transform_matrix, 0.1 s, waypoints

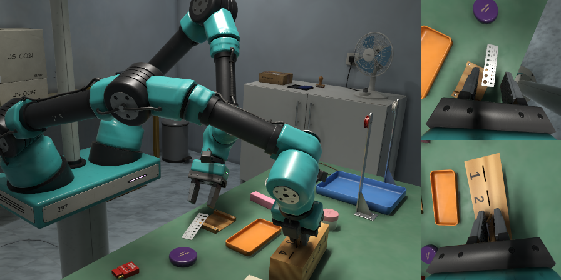R 800 7 90, -7 49 -87, 99 13 0, 16. L 504 31 68, 16 -59 -79, -97 -25 0, 44. Camera 1127 -753 560, -58 76 -31, 79 61 2
right matrix: -0.113 0.991 -0.067 0.800 0.860 0.132 0.493 0.007 0.498 -0.001 -0.867 0.090; gripper: 0.016
left matrix: 0.198 -0.968 0.156 0.504 -0.764 -0.252 -0.595 0.031 0.615 -0.001 -0.789 0.068; gripper: 0.044

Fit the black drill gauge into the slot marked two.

right matrix: -0.120 0.990 -0.069 0.800 0.859 0.138 0.494 0.007 0.499 -0.001 -0.867 0.091; gripper: 0.000
left matrix: 0.206 -0.965 0.161 0.504 -0.760 -0.261 -0.595 0.031 0.616 0.001 -0.787 0.069
